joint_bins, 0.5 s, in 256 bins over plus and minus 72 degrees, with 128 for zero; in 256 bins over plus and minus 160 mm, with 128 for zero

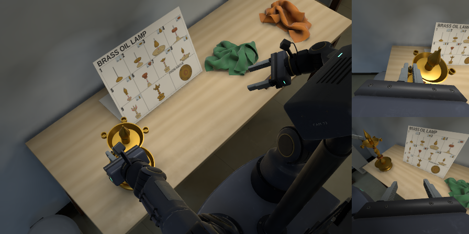R joints 26 -23 -17 133 41 56 72, 312 -279 289, 65 50 -57, 61 -79 0, 71. L joints 13 -9 15 142 30 -14 134, 427 216 268, 85 -7 -52, -8 -100 0, 11. Torso joints 499. Base. Camera -48 428 1199, 39 -39 -84, -70 -71 0

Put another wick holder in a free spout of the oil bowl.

128 133 125 126 130 124 125 152 133 120 133 129 136 135 122 59 128 128 128 128
